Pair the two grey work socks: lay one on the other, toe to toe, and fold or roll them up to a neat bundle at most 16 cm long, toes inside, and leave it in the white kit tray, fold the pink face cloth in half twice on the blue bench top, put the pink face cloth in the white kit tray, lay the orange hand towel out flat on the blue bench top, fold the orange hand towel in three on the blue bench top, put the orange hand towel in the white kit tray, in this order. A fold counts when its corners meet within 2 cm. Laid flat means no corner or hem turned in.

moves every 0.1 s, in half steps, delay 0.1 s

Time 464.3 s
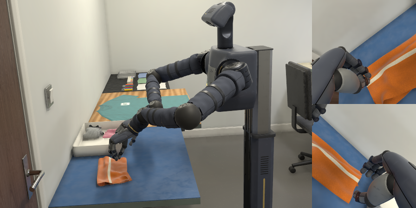C515 R454662680467594491409466475040t515520625i521574625m504574625r487575622l472577609e493602769 L449660633486599499599514506000t513457624i521449625m504449625r487449622l472447609e522599567

R502504489501506487500 L512498484501506498500t501524503i501482503m499481503r500481502l497480503
R503506483501508478500 L521498473502510497500t501535502i501466502m500462502r499463500l500465500
R503510479504510470500e484486468 L526500467502512497500t500537499i499467499m500471499r501470499l501468497e532480465
R506514474502512464500e482488459 L527500465500510496500t500524498i499479498
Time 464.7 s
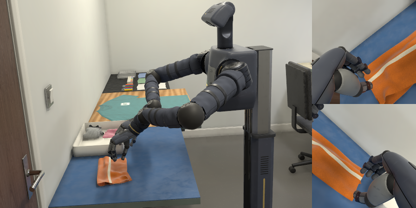C515 R455664678479598493405478479040t515520625i521574625m504574625r487575622l472577609e490601764 L452660629488599500599512500043t514482627i522425628m503423629r487423624l470421612e527596561

R506520471502512464500 L529502471500510496500i499488497m500490497r501490498l502491497
R508528467500510465500 L529504475500508496500t501504500r500494499
R510534464498508464500 L527504481500506496500i500497499
R508532467499508469500 L522504485500504496500t500499500
